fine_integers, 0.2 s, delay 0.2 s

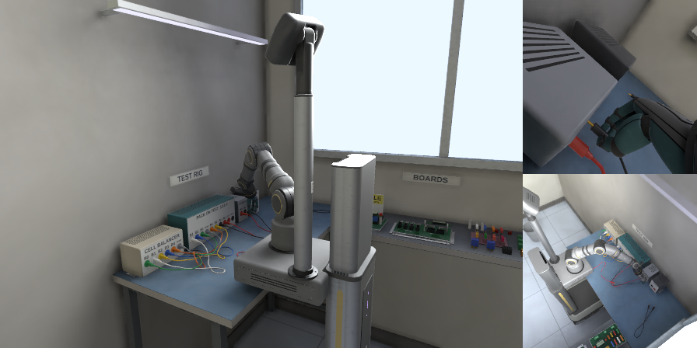R 478 -401 51, 12 5 -99, 0 -100 -5, 7, tips 13 28 104, 18 48 105, 3 46 105. Base. Camera -428 993 625, 50 -84 -22, -86 -51 -2
47788,-40065,5109,-30853,86,-1858,657,1261,2824,10403,1793,4832,10467,322,4650,10483,0,0,0

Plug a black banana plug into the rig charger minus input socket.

48646,-40078,5177,-30850,81,-1863,0,1387,4139,10004,1688,4002,10214,355,4201,10279,-3,-2,1
